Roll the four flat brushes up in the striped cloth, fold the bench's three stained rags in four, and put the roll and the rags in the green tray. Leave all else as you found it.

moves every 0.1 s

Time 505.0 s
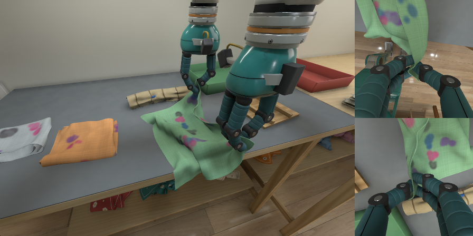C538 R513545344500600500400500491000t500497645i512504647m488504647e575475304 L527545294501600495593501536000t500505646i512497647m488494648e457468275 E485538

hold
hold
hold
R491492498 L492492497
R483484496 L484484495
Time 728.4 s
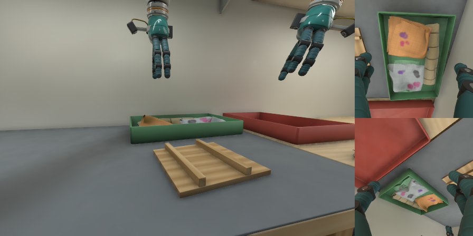C508 R574482350469594513461500408110t500436646i512562647m488562647e625451279 L486481365497599511472489595126t500575645i512426647m488426646e455445295 E488508

R500500498t500497500i500504500m500504500 L492500492499504500500
R499500496t500490500i500512500m500511500 L484499484498508500500
R497500494t500491500m500511500 L479499480498509500500
R498499493t500493500 L477498477498511500500e452501498
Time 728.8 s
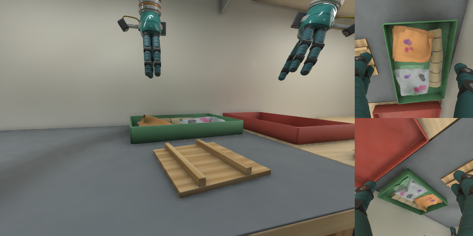C508 R574483349469594513461500408126t500428646i512573647m488572647e626450278 L480481360498600509481491598126t500575645i512426647m488426646e440448297 E488508

R499500493 L475498473498512500500e449495493
R498500493 L473499472498513499500e450492489
R497500493 L473499472497513499500e457487486
R498500492 L473499472496513500500e461485482
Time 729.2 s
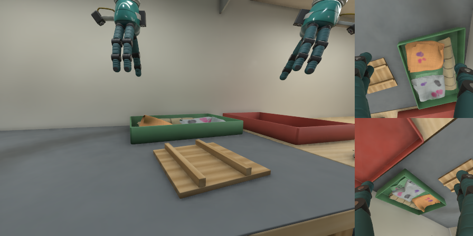C508 R573482346469594513461500408126t500425646i512575647m488574647e627448275 L469481348500600506500494600126t500575645i512426647m488426646e419444293 E488508

R498499492 L473498472497513500500e464490483
R498500492 L473499472497513500500
R498500493 L473500472497513500500
R498500493 L474499472497513500500e470495480
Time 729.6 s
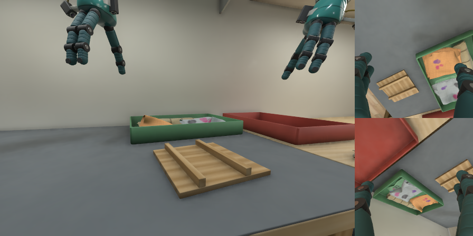C508 R572482342469594513461500408126t500425646i512575647m488574647e627446272 L457480335500600503520497598126t500575645i512426647m488426646e403442285 E488508

R498499493 L474499473497513500500e472492478
R497499493 L474499473498512500500
R497500493 L474500474499511500500
R497500493 L474501475499511500500
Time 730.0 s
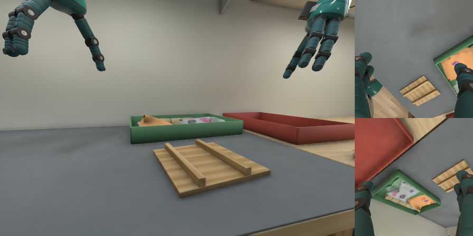C508 R571482339469594513461500408126t500425646i512575647m488574647e628445270 L445480323501600500537500593126t500575645i512426647m488426646e390441275 E488508

R498499492 L474501475500511501500
R498499493 L474501475500511501500
R497500493 L474500474500512500500
R497500493 L474501474499512500500
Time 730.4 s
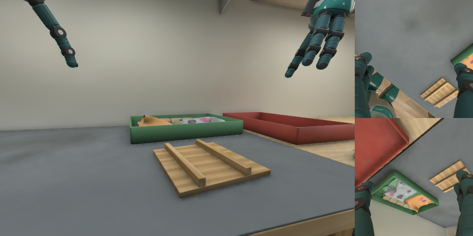C508 R569482336469594513461500408126t500425646i512575647m488574647e628443267 L434480312500600500553499585126t500575645i512426647m488426646e379443264 E488508

R498500493 L474501475499511500500
R498500493 L474501475499511500500
R497499492 L474501474500511500500
R497499492 L474501474500511501500e486499466
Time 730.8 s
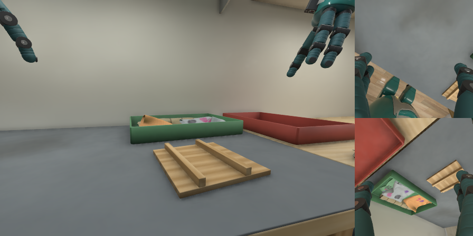C508 R568482333469594513461500408126t500425646i512575647m488574647e628442265 L422481301501600500567499574126t500575645i512426647m488426646e371444250 E488508

R498499493 L474500474500511501500
R498500493 L475500475500512500500
R497500494 L477501477499511500500
R498500496 L486500486
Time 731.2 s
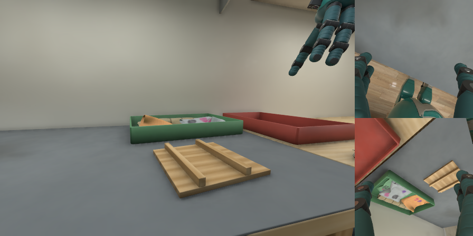C508 R567481330469594513461500408126t500425646i512575647m488574647e629440262 L411481290501600500579500562126t500575645i512426647m488426646e366445234 E488508

R500500499
hold
hold
hold
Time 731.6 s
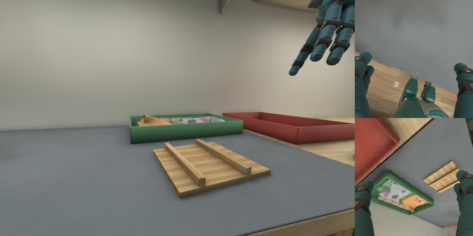C508 R567481329469594513461500408126t500425646i512575647m488574647e628440262 L410481289500600499579500561126t500575645i512426647m488426646e365445233 E488508

hold
hold
hold
hold
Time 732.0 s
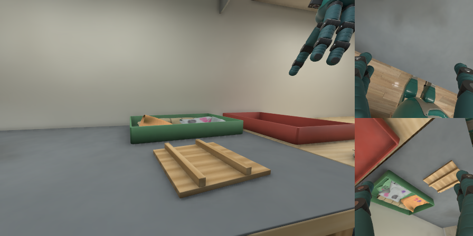C508 R567481329469594513461500408126t500425646i512575647m488574647e629440262 L410481289500600499579500561126t500575645i512426647m488426646e365445233 E488508

hold
hold
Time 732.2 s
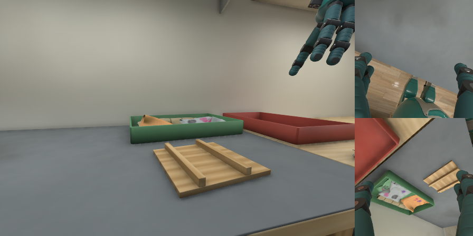C508 R567481329469594513461500408126t500425646i512575647m488574647e629440262 L410481289500600499579500561126t500575645i512426647m488426646e365445233 E488508

hold
hold
hold
hold
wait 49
done
